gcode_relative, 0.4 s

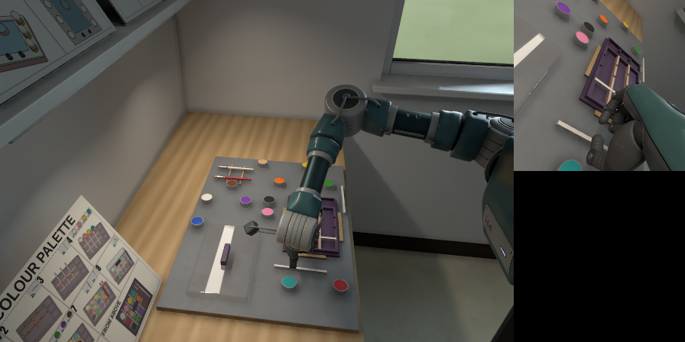R 479 -84 54, -5 1 -100, -8 -100 0, 7, tips 17 31 106, 18 63 108, 6 43 74, -10 40 66, -21 39 60. Base. Camera 491 600 798, 10 -81 -57, -99 -13 1

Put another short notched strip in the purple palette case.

G91 G1 X-19.5 Y0.2 Z-9.9 A-0.3 B-2.6 C0.0 S7.1
